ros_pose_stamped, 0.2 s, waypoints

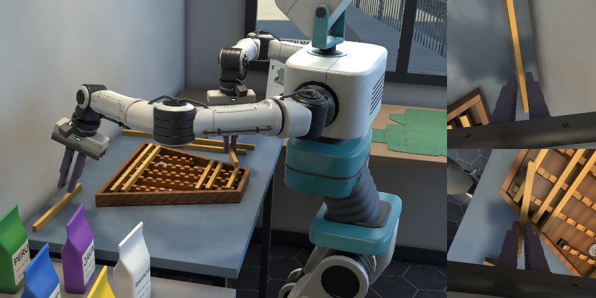R 327 1 934, 0 -1 -100, 84 54 0, 10. L 625 363 910, 34 5 -94, 93 15 34, 16. Base. Camera -285 1523 1617, 35 -85 -39, -92 -39 2
right_pose: {position: {x: 0.3267, y: 0.0011, z: 0.9339}, orientation: {x: 0.480, y: 0.877, z: -0.003, w: 0.001}}
right_gripper: {position: 0.0099}
left_pose: {position: {x: 0.6250, y: 0.3632, z: 0.9099}, orientation: {x: 0.637, y: 0.751, z: 0.129, w: 0.114}}
left_gripper: {position: 0.0159}
base: {forward: 0.0000, left: 0.0000, turn_left: 0.000}

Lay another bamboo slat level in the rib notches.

right_pose: {position: {x: 0.3155, y: 0.0477, z: 0.9299}, orientation: {x: 0.587, y: 0.810, z: 0.001, w: -0.002}}
right_gripper: {position: 0.0000}
left_pose: {position: {x: 0.6251, y: 0.3625, z: 0.9076}, orientation: {x: 0.637, y: 0.751, z: 0.130, w: 0.113}}
base: {forward: 0.0000, left: 0.0001, turn_left: 0.000}
